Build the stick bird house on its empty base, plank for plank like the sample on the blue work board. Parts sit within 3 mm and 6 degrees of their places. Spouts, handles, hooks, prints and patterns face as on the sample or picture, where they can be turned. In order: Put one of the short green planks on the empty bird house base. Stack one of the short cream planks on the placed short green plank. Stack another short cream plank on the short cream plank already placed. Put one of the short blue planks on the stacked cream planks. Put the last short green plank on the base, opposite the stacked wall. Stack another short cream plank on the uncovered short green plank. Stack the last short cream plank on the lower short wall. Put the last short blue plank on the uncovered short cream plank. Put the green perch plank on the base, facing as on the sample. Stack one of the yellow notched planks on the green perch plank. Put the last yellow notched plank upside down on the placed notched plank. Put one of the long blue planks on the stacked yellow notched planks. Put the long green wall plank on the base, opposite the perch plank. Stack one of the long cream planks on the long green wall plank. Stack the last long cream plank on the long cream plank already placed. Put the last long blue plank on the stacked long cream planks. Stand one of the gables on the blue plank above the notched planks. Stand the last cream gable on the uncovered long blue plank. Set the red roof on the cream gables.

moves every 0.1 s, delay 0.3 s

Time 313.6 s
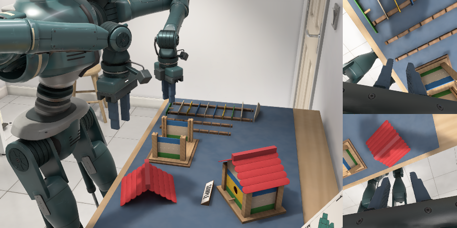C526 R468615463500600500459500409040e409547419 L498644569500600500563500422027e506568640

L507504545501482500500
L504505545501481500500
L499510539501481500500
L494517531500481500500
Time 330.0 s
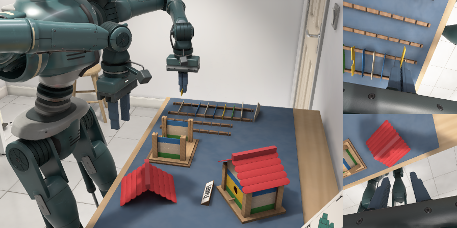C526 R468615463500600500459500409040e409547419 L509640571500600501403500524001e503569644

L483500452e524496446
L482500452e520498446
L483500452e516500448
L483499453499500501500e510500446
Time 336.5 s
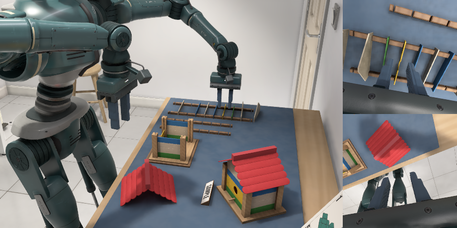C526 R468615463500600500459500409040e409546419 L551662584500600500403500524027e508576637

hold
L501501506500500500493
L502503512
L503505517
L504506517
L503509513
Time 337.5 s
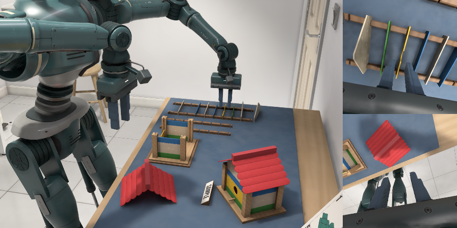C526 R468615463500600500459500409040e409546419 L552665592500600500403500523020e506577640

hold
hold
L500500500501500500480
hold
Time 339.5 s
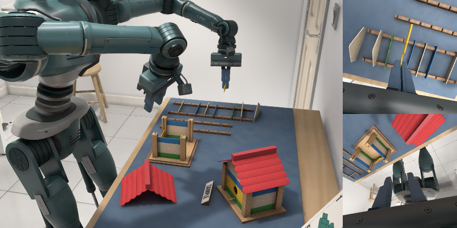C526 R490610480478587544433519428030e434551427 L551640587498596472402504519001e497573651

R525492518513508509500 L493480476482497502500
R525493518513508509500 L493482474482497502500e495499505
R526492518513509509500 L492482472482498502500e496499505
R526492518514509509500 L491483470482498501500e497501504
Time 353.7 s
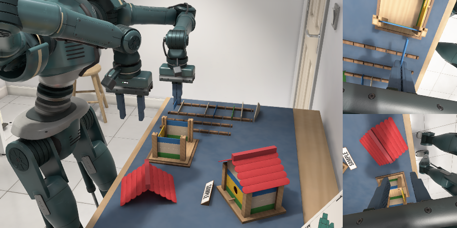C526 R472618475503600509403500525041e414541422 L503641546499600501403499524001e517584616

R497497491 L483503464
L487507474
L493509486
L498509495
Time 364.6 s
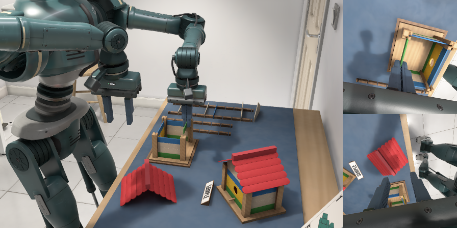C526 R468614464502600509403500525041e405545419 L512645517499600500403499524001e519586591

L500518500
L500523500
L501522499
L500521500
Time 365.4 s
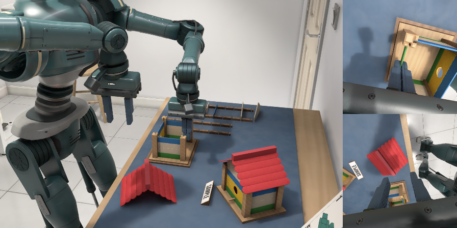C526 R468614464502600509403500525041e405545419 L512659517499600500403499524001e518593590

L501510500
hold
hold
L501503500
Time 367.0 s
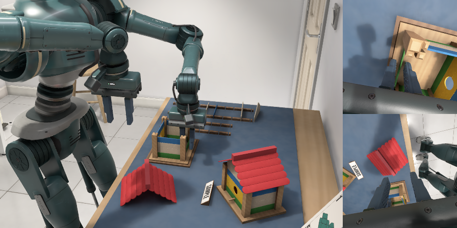C526 R468614464502600509403500525041e405545419 L512662517499600501403499524016e518593590

L499468520
L499482536
L498494548
L497501551
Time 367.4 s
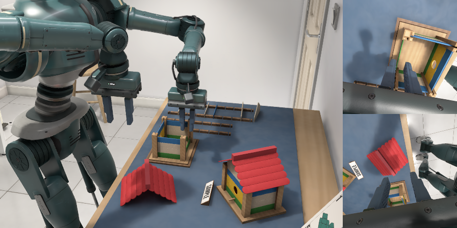C526 R468614464502600509403500525041e405545419 L512644518499600500403499524025e520585594

L497505552500501500500
L498505553e484495553
L498505553e480493553
L498504552
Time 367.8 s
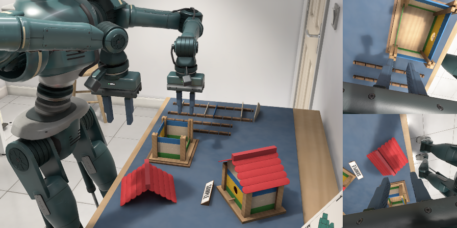C526 R468614464502600509403500525041e405545419 L511642538500600500403500524027e517584616

L498505552
L498505552
L497505553
L497505552
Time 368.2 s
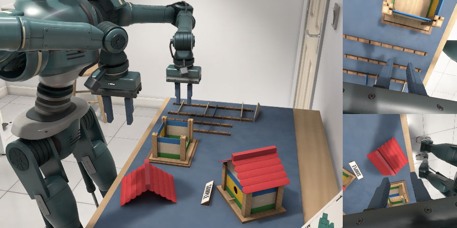C526 R468614464502600509403500525041e405545419 L511644561500600500403500525027e507581638

L498509549
L499516545
L499527531
L500534517
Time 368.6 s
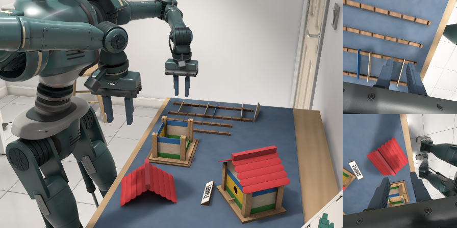C526 R468614464502600509403500525041e405545419 L510646583500600500403500525027e490578657

L500530506
L500521502
L500511500500500499500
hold
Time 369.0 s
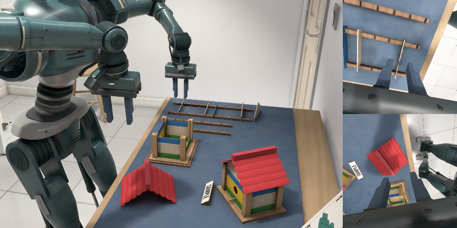C526 R468614464502600509403500525041e405545419 L509658595499600500403499525027e484578660

hold
hold
L500504503500500500493
L500508507
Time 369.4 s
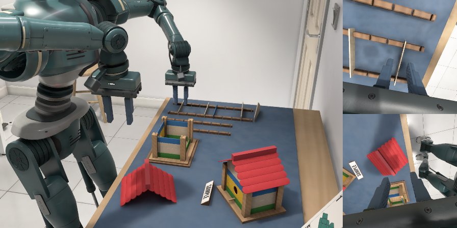C526 R468614464502600509403500525041e405545419 L509662595500600500403500525027e485579660

L500511506
L501513503
L501512500
L500509500
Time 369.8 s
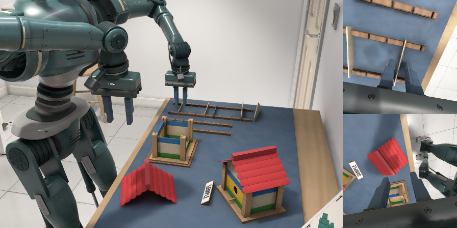C526 R468614464502600509403500525041e405545419 L509664597500600500403500525020e484579660

hold
hold
hold
L500500500500500500480
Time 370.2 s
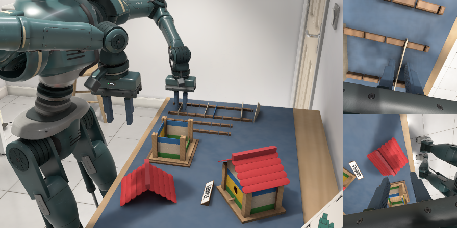C526 R468614464502600509403500525041e405545419 L510668597500600500403500525020e485580660

hold
hold
hold
hold
hold
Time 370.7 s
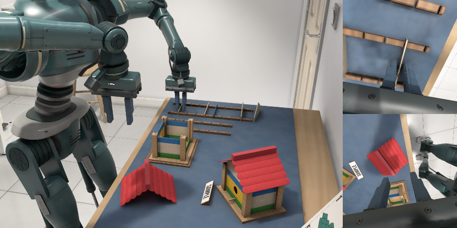C526 R468614464502600509403500525041e405545419 L510668597500600500403500525005e485580660

L500497500
L500491500
L500483500
L500475500
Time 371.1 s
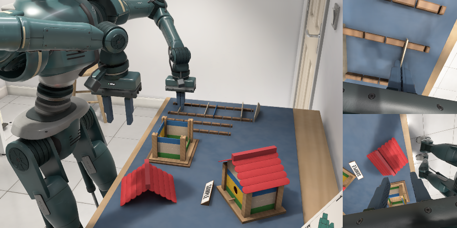C526 R468614464502600509403500525041e405545419 L510668597500600500403500525001e485580660

L500467499
L500458498
L500456490
L500461476
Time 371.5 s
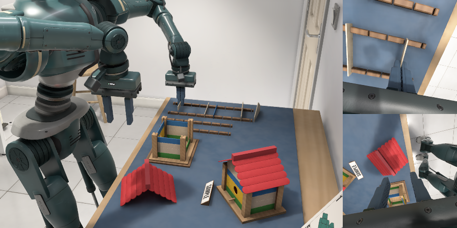C526 R468614464502600509403500525041e405545419 L510660597500600500403500525001e482577662

L501474462e534504478
L503487453
L503496450
L502500449500499501500
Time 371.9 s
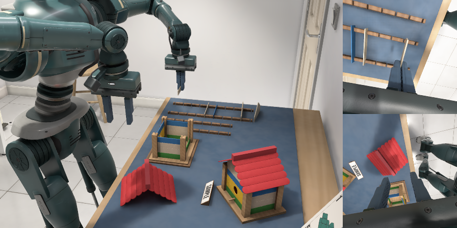C526 R468614464502600509403500525041e405545419 L510643590500600500403500525001e488577658

L502501448
L502500448500500500500e535505451
L502500448
L502500449
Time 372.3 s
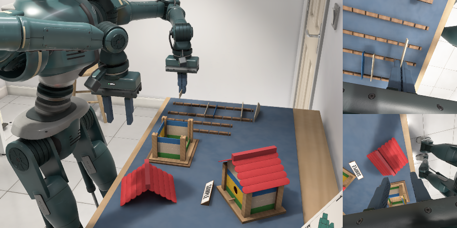C526 R468614464502600509403500525041e405545419 L511641569499600500403499524001e506581640

L502500449
L502500449
L502499449
L502499449499500500500
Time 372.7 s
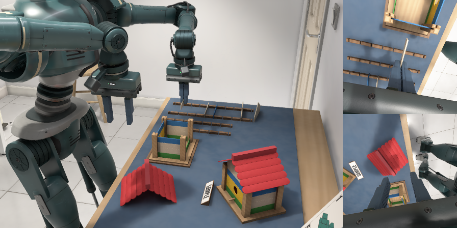C526 R468614464502600509403500525041e405545419 L511641546499600501403499524001e517583618

L501502455
L501505465
R500500500 L501508478
L501510490
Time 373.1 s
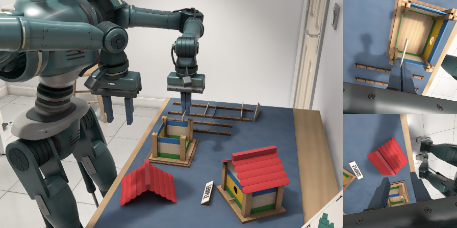C526 R468614464502600509403500525041e405545419 L512641525499600501403499524001e520584597

L501508498
L500504500
hold
hold
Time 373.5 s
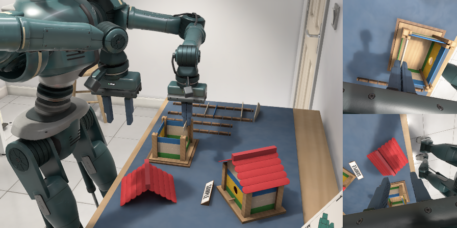C526 R468614464502600509403500525041e405545419 L512644517499600501403499524001e519586591

hold
L500502501
L500505500
L500507500
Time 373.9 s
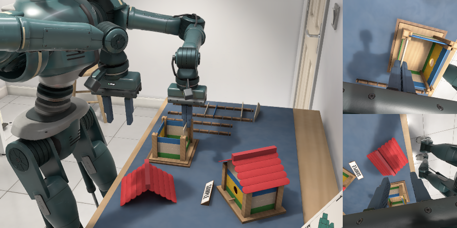C526 R468614464502600509403500525041e405545419 L512645517499600500403499524001e519586591

L500508500
L500512500
L500517500
L500520500
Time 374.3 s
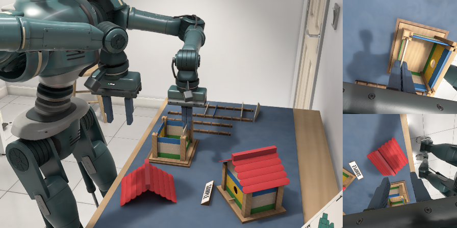C526 R468614464502600509403500525041e405545419 L512648517499600500403499524001e519587591

L500521500
L500520500
L500519500
L500514500
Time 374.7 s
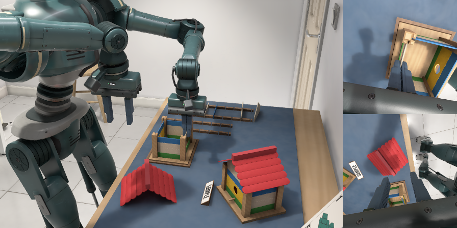C526 R468614464502600509403500525041e405545419 L512656517499600500403499524001e518591591

L501509500
L500504500
hold
hold
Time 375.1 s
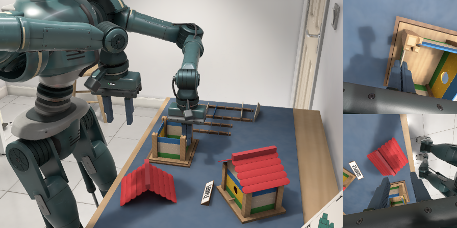C526 R468614464502600509403500525041e405545419 L512662517499600500403499524001e518594590

L500500500500500500515
hold
hold
hold
L500496500
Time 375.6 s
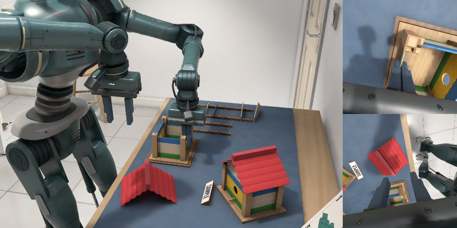C526 R468614464502600509403500525041e405545419 L512662517499600500403499524009e518594590

L500488500
L500477500
L500465500
L502460505500500500511
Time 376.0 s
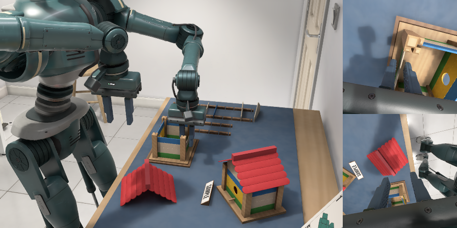C526 R468614464502600509403500525041e405545419 L512661517499600500403499524016e518593590

L504461514
L508473527e502483526
L512488540e499488539
L515501549
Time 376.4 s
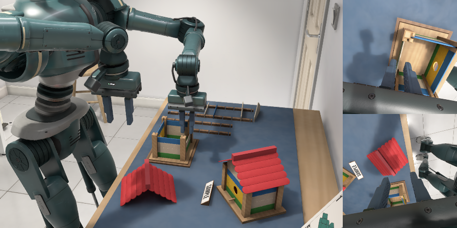C526 R468614464502600509403500525041e405545419 L512646518500600500403500524024e520586594

L516505552
L516505552
L515504551
L516504551
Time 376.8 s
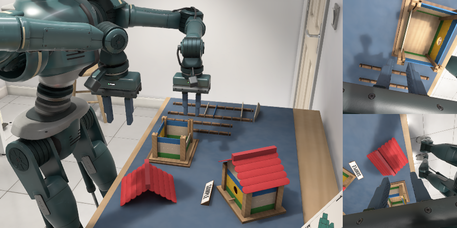C526 R468614464502600509403500525041e405545419 L518642536499600500403500524027e518583613

L516505551
L516505552
L515505552
L515507551
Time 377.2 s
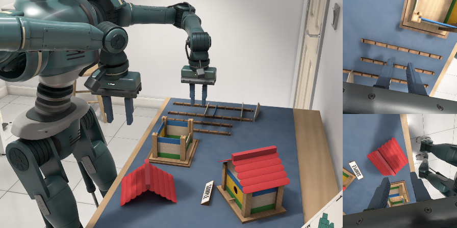C526 R468614464502600509403500525041e405545419 L525644557499600500403500524027e510582633

L515512548
L512521538
L508532524
L503534511
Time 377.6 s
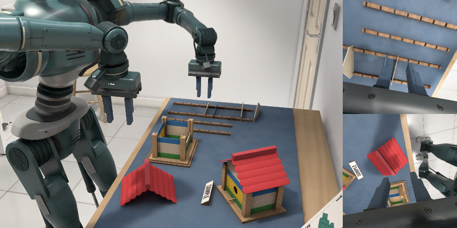C526 R468614464502600509403500525041e405545419 L532646579499600499403499524027e499580648

L501527503500501499500e502505497
L500516500e503500497
Le501500499
hold
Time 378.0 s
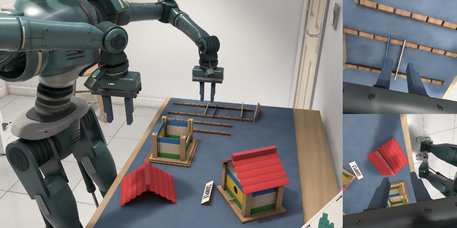C526 R468614464502600509403500525041e405545419 L535659589499600500403499524027e497583649

L500500500
hold
L500502502500499500493
L499506506501499500500
